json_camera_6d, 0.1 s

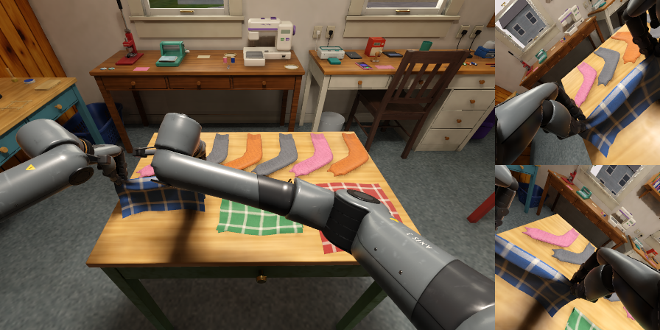R -154 22 645, 0 76 65, -6 -65 76, 0, tips 16 40 124, 24 52 125, 6 51 125, -14 42 56. L -351 35 639, 0 75 66, -4 66 -75, 0, tips 16 -35 125, 24 -50 125, 6 -49 125, -14 -43 56. Base. Head -5 41. Camera 688, 0 -75 -66
{"right": {"position": [-0.154, 0.022, 0.645], "rotation": [-0.998, 0.039, -0.047, -0.061, -0.652, 0.756], "gripper": 0.000, "thumb": [0.016, 0.040, 0.124], "index": [0.024, 0.052, 0.125], "middle": [0.006, 0.051, 0.125], "ring": [-0.014, 0.042, 0.056]}, "left": {"position": [-0.351, 0.035, 0.639], "rotation": [0.999, 0.026, -0.035, -0.043, 0.663, -0.747], "gripper": 0.000, "thumb": [0.016, -0.035, 0.125], "index": [0.024, -0.050, 0.125], "middle": [0.006, -0.049, 0.125], "ring": [-0.014, -0.043, 0.056]}, "base": [0.000, 0.000, 0.000], "head": [-0.089, 0.721]}

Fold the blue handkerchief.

{"right": {"position": [-0.154, 0.012, 0.648], "rotation": [-0.998, 0.038, -0.047, -0.061, -0.652, 0.756], "gripper": 0.000, "thumb": [0.019, 0.058, 0.117], "index": [0.023, 0.041, 0.121], "middle": [0.006, 0.044, 0.121], "ring": [-0.013, 0.042, 0.057]}, "left": {"position": [-0.352, 0.020, 0.643], "rotation": [0.999, 0.026, -0.034, -0.043, 0.664, -0.746], "gripper": 0.000, "thumb": [0.018, -0.056, 0.118], "index": [0.023, -0.039, 0.121], "middle": [0.006, -0.040, 0.121], "ring": [-0.013, -0.042, 0.057]}, "base": [0.000, 0.000, 0.000], "head": [-0.089, 0.722]}
